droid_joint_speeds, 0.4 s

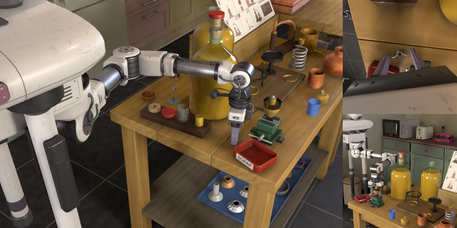R joints -32 87 90 99 -87 -91 -5, 739 -154 23, 0 1 -100, 88 47 0, 56. Torso joints 483. Base. Camera -134 -722 802, 59 58 -56, 70 -72 -1

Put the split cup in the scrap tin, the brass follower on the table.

[0.00, 0.03, -0.03, 0.01, -0.03, -0.03, 0.00, 0.49, 0.011, 0.000, 0.000, 0.000]
